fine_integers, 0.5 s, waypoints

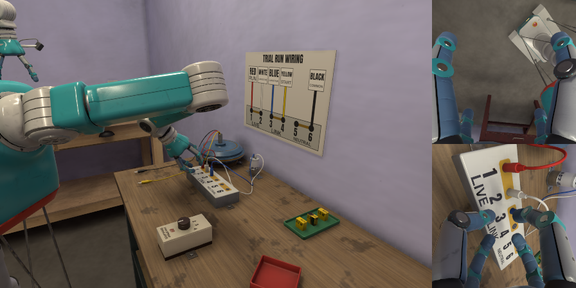R 381 -488 90, 30 -53 -79, -41 -82 39, 32, tips 0 -23 123, 23 0 123, 0 23 124, -26 0 124. L 397 137 372, 0 0 -100, 0 -100 0, 126, tips 0 73 123, 73 0 123, 0 -73 123, -73 0 123. Base. Camera -414 -681 443, 93 14 -33, 14 -99 -1
38074,-48800,8972,25425,-4509,5557,3250,0,-2293,12337,2287,0,12349,0,2297,12352,-2551,0,12397,39650,13665,37157,31414,0,-27,12610,0,7273,12312,7280,0,12308,0,-7277,12310,-7280,0,12308,0,0,0

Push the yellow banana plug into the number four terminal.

38166,-40105,10985,29943,-4730,1320,3223,0,-2311,12354,2342,0,12362,0,2283,12374,-2306,0,12355,39662,13667,37135,31411,1,-15,12610,0,7273,12311,7280,0,12308,0,-7277,12310,-7280,0,12308,-4,0,1
